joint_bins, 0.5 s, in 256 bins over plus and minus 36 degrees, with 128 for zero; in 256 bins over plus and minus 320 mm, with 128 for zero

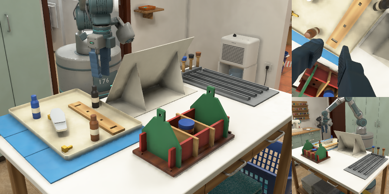R joints 25 27 99 0 54 -46, 528 -234 1092, 0 0 -100, -36 93 0, 33. Torso joints 264. Base. Camera 1523 -845 1513, -71 57 -41, 63 78 -1

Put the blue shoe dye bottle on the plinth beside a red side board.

165 112 168 152 93 80 93 128 128 128 128
